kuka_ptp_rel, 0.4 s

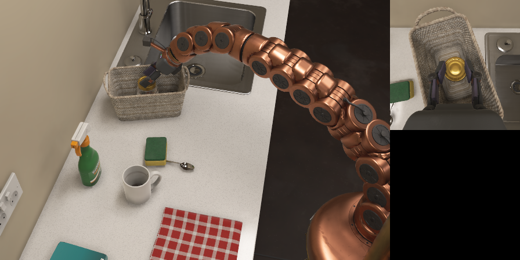R joints -4 21 -8 7 32 18 141, 820 324 128, 44 49 -75, 74 -67 0, 43. Torso joints 588. Camera -269 870 1263, 54 -37 -76, -55 -84 2

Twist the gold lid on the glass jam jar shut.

PTP_REL {A1 -0.86, A2 -0.55, A3 -0.15, A4 0.85, A5 -1.89, A6 -1.10, A7 4.05}
GRIP(41.1)
